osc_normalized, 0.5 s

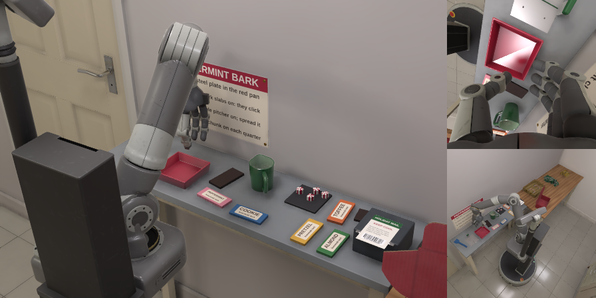R 531 166 120, -6 -2 -100, 96 29 -6, 39, tips 0 -32 175, 30 30 178, 0 30 178, -30 30 178. Camera -762 -854 1049, 71 49 -51, 55 -84 -5

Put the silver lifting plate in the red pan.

[0.205, 0.688, -0.111, -0.011, 0.017, -0.395, 0.47, 0.000, 0.000, 0.000, 0.000, 0.000, 0.000, 0.000, 0.000, 0.000, 0.000, 0.000, 0.000]
